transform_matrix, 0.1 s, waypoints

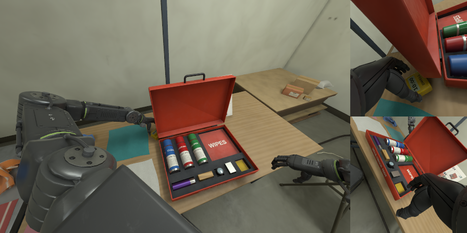R 497 -211 161, 0 0 -100, 18 98 0, 60, tips 13 3 105, 18 75 106, 3 76 105, -11 76 102, -23 77 91. L 413 418 56, -5 -25 -97, -100 4 4, 68, tips 13 0 105, 18 -79 106, 3 -82 105, -10 -82 102, -24 -82 89. Base. Head 35 46. Camera 119 48 645, 57 40 -72, 58 -82 0
right matrix: -0.984 0.177 -0.002 0.497 0.177 0.984 0.004 -0.211 0.002 0.004 -1.000 0.161; gripper: 0.060; thumb: 0.013 0.003 0.105; index: 0.018 0.075 0.106; middle: 0.003 0.076 0.105; ring: -0.011 0.076 0.102; little: -0.023 0.077 0.091
left matrix: -0.029 -0.998 -0.052 0.413 -0.967 0.042 -0.253 0.418 0.254 0.042 -0.966 0.056; gripper: 0.068; thumb: 0.013 0.000 0.105; index: 0.018 -0.079 0.106; middle: 0.003 -0.082 0.105; ring: -0.010 -0.082 0.102; little: -0.024 -0.082 0.089
base: 0.000 0.000 0.000
head: 0.618 0.798

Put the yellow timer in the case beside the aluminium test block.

right matrix: -0.984 0.179 0.003 0.497 0.179 0.984 -0.003 -0.211 -0.004 -0.003 -1.000 0.161; gripper: 0.059; thumb: 0.013 0.004 0.105; index: 0.017 0.075 0.106; middle: 0.004 0.075 0.105; ring: -0.011 0.077 0.102
left matrix: -0.040 -0.999 0.018 0.411 -0.973 0.035 -0.227 0.414 0.226 -0.027 -0.974 0.040; gripper: 0.071; thumb: 0.013 0.002 0.105; index: 0.017 -0.081 0.105; middle: 0.003 -0.080 0.105; little: -0.023 -0.080 0.089
base: 0.000 0.000 -0.001
head: 0.606 0.797
